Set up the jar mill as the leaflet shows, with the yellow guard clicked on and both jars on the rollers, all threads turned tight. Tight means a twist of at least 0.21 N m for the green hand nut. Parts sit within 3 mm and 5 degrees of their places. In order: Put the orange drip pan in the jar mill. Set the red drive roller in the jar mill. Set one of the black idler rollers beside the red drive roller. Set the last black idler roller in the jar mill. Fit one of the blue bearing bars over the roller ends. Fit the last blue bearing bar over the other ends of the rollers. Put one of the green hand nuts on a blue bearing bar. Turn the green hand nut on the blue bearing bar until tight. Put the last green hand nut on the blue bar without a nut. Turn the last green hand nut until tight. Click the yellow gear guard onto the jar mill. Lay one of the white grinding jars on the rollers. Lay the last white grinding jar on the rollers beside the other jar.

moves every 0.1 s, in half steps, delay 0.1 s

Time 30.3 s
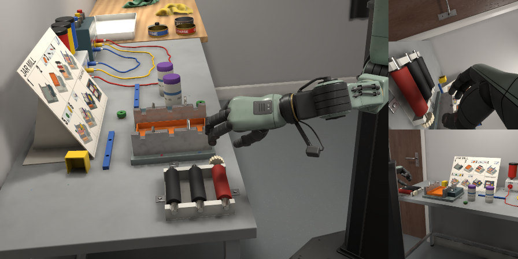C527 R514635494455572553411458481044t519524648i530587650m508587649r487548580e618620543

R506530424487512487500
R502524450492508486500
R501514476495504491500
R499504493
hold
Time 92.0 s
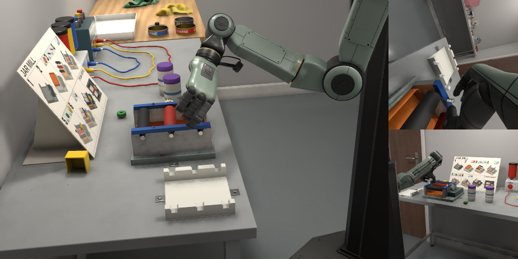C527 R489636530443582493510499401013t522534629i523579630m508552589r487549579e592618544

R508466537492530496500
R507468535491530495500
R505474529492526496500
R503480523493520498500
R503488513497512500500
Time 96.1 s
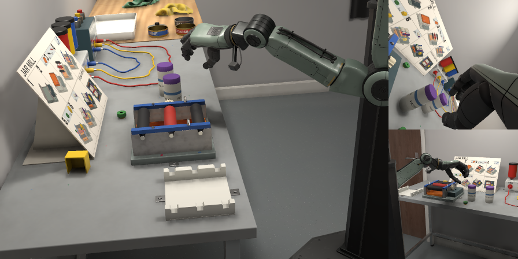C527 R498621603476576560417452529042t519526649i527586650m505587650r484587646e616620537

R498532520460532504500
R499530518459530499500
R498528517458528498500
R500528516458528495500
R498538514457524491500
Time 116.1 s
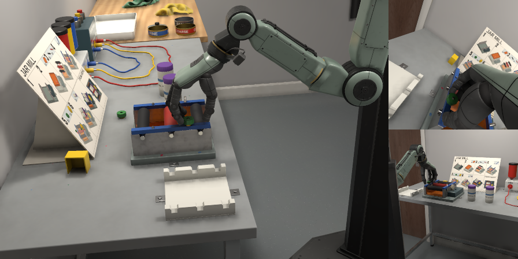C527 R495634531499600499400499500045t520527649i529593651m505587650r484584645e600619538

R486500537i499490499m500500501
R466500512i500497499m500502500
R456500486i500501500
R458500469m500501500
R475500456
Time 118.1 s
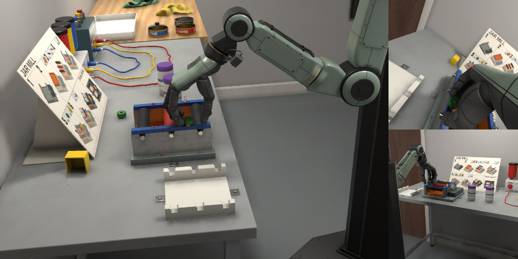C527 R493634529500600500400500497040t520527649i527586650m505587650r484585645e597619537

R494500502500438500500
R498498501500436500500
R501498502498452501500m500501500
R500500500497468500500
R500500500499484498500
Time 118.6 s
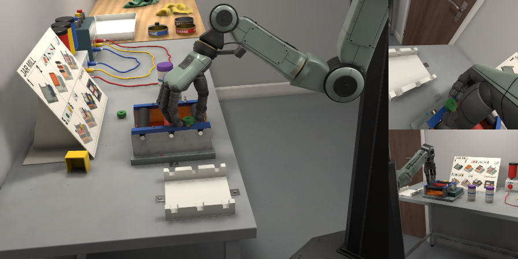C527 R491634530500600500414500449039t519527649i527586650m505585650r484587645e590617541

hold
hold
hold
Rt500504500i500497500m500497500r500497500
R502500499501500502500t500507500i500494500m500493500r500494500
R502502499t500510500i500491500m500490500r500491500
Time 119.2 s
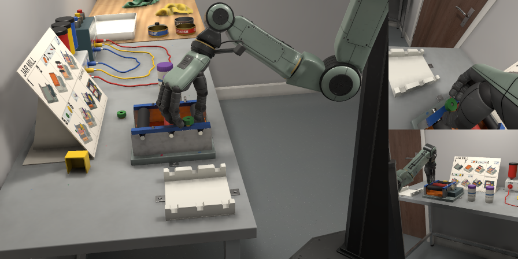C527 R491634530500600500418500443036t520529649i527584650m505584650r484585645e588617541

Rt500511500i500490500m500489500r500490500
Rt500503499i500499500m500500499r500495500
Rt502515495i500495498m500500498
Rt503529488i500486494m500495496
Rt504537484i500481493m500491497
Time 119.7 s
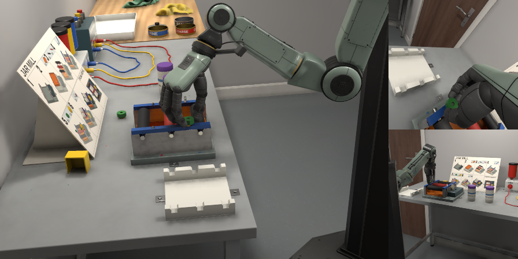C527 R491635530500600500418500443022t520536648i527577649m505577649r484575645e589617541

hold
Rt504536485i499479493m501490497r500498500
R496498498500502500500
R496498498500514500500m501490496
R497498500500526500500
R497500500500538500500
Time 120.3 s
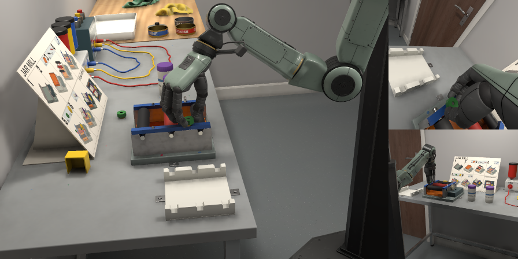C527 R492635530500600500415500447019t519538648i528576649m505576649r484574645e590617541

R496500498501548502500
R496498498501552502500
R497498500500554500500
R496500501500552500500
R496500501501548502500
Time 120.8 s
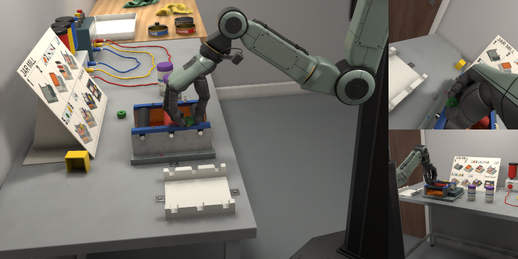C527 R492635529500600500401500487019t519538648i528576649m505576649r484574645e596619538

R497498500501538502500
R497498502500526500500
R497500502500514500500t507536485m501489496
hold
hold
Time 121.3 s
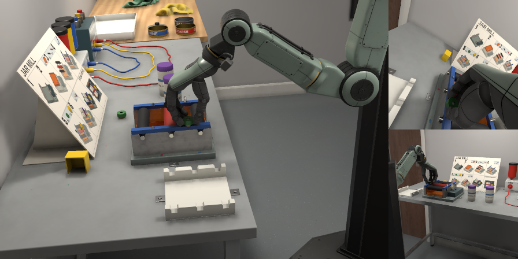C527 R491635529500600500402500517019t518538648i528576649m505577649r484574645e597619536

R497500502502516499500
R497500502502534499500
R497500502500548500500
R497500502500556500500
R498500504500560500500t509536484i498480492m500488495
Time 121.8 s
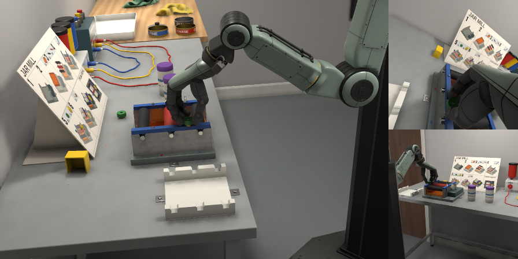C527 R491635529500600500408500539019t518538648i528576649m506577649r484574645e595618535

R498498504500558500500
R499498506502546499500
R501498504502534499500
Rt513537485
R502498506500508500500
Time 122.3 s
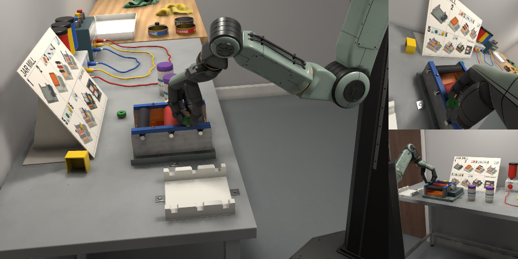C527 R491635529499600500434500575020t515538647i528575649m505578649r484574645e588617530

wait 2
Rt511529490i498485495m500490496
Rt504510498i499495499m500496499
Rt500499500i500501500m500501500
Rr500501500
Ri500501500m500501500r500502500
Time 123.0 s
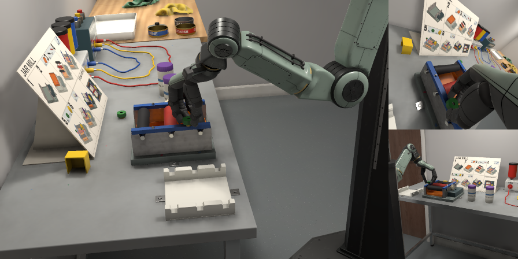C527 R491635529499600500435499576022t514536648i528576649m505578649r484574645e588616530

R501500502t500501499m500502500r500502500
Rt500499499i500502499m500504500r500504500
Rt502493500i500507500m500507500r500509500
Rt504491500i499510500r500509500
Rt504494501i499506501
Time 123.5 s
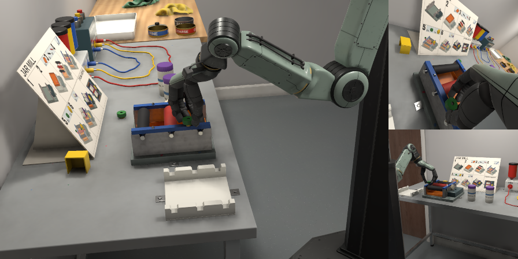C527 R491635530499600500436499577030t515532648i528580649m505583649r484579645e588616530

R500500500500498500500t502499501i499501501m500500501
R500500500500484500500t501501501
R500500500500468500500i500498500
R500500500500448500500
R503500500500432500500
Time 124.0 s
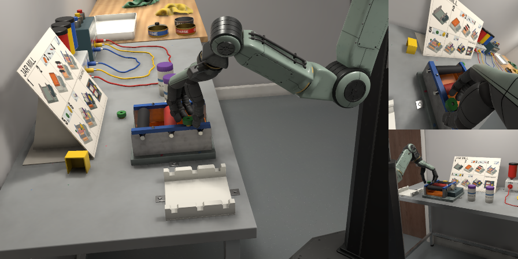C527 R491635530500600500427500569039t519527649i527585650m505585650r484585645e590617531

R503500500500428500500
R500500500500428500500
R500500500500430500500
R500500500498430501500
R501500502497430500500
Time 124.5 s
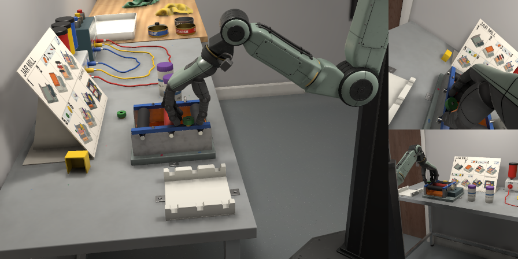C527 R491635530500600501400500508039t519527649i527585650m505585650r484585645e596619537

R501498502497432500500
R500498500500436500500
R500500500500448500500
R500500500499466498500
R500500500499482498500
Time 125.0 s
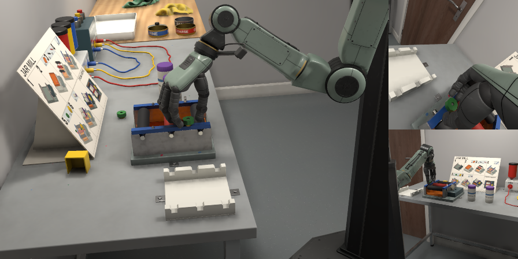C527 R491635530499600501414500450039t519527649i527585650m505585650r484585645e591617540

R500500500
hold
hold
Rt501502500i500498500m500498500
R501498502t501505500i500495500m500495500r500496500
Rt500508500i500492500m500492500r500493500
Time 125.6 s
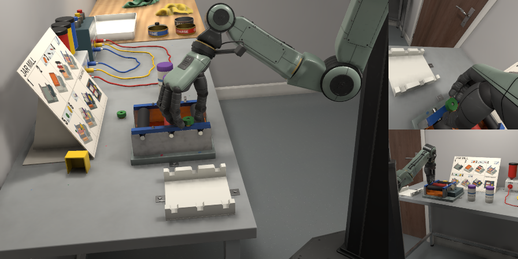C527 R491635530500600500418500443036t519528649i527583650m505584650r484585645e589617541

R500500500t500510500i500490500m500490500r500490500
Rt500505500i500494500m500494500r500490500
Rt500500499i500498499r500495500
R500502500t501515495i499491497m501496498r500495500
Rt503531489i499482494m501492496
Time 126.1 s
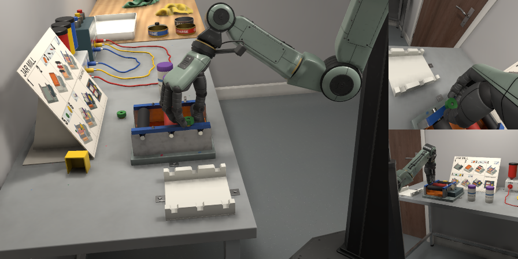C527 R491634530500600500418500443023t519534649i528577650m505575651r484573645e589617541

Rt505541483i499476491m501489495r500498500
hold
R500500500500502500500i499475491m500488495r500499500
R499500498500514500500
R499500498500526500500
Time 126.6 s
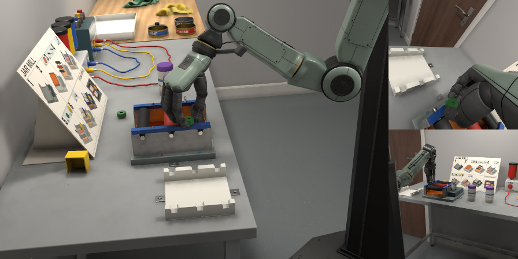C527 R491635530500600500417500445019t520537648i527576650m505575650r484570645e589617541

R498500501500538500500
R498500501500548500500
R497500502500552500500t508537485i499478492
R497500502503554500500t511535486i498479492
R497500502503552500500t513534487i498481493
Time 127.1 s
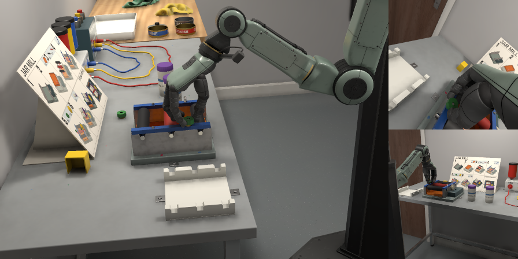C527 R491635529500600499402500482018t512538648i529574650m504576650r484569645e595618539

R498500504500548500500t515532488i497482493m502488495
R497500505500540500500t517531489i498484494
R498500507502528499500t519530489
R499500506502516499500i497485494
Rt521530489
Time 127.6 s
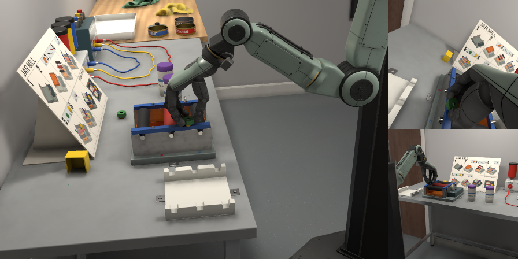C527 R491635529500600499401500516018t509538647i530573650m505577650r484569645e597619536

hold
Rt522531489i497484494m500487495
Rt515524492i498485495m500492497
Rt502509498i500493498m500499500
R499498496t496500499i501498499m501504501
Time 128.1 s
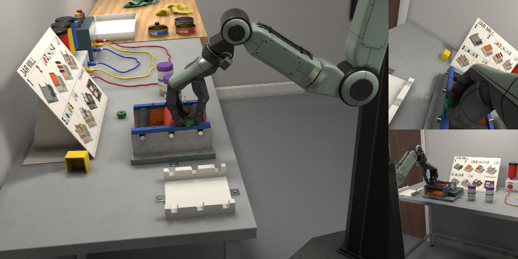C527 R491635530500600500401500517019t514537648i528577650m505572649r484569645e597619536

Ri501499500r500501500
R499500498t499500500m500503501r500502500
Rt500499500i500500499m500502500r500502500
Rt500498500i500502500m500504500r500504500
Rt503493500i499506500m500507500r500509500
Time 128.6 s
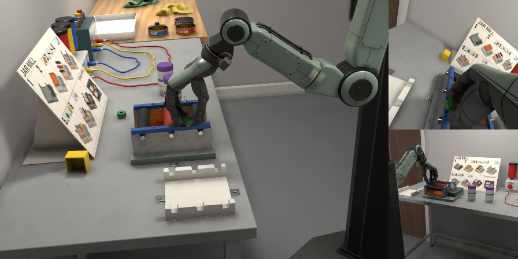C527 R491634530500600500402500518024t510534648i529577650m506577650r484571645e596619536

Rt506492501i499509500m500508500r500513500
Rt507495501i499505500m500504500
Ri499502500r500506500
R500498500t503500500
R500480503t502498500i499502500m500502500r500503500
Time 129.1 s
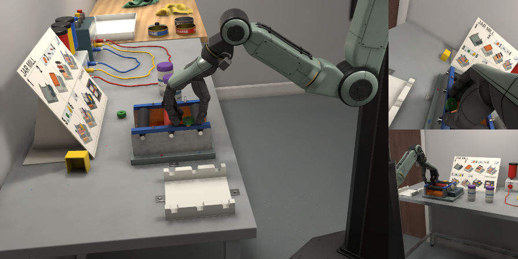C527 R491634530500600500402500518039t518527649i528585650m506585650r484585645e596619536

R495460509498502501500i500502500r500502500
R476456531488508504500
R459460555478512507500
R447474572466516512500
R443490580460518517500
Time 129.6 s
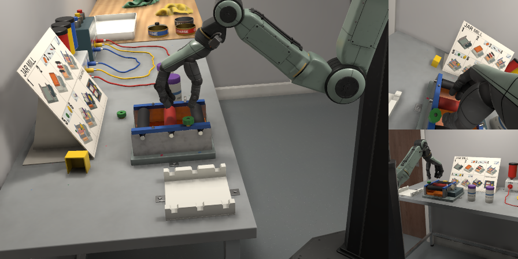C527 R484625538495599488403499524042t519525649i527587650m506587650r484587645e589617538

R438502587460520517500
R432506592466522514500
R429512594476522511500
R428518592485524507500
R427522588496524501500
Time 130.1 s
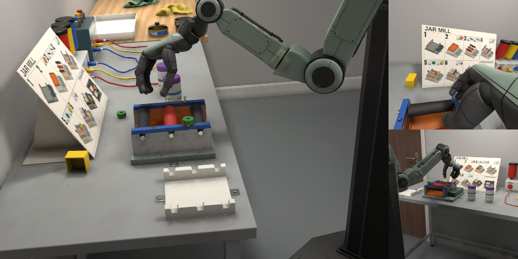C527 R465626561479589460410498543042t519525649i527587650m506587650r484587645e581614549

R427524585505524493500
R426528581516522488500
R428534577525522480500
R435538563530520477500
R444538552533518477500
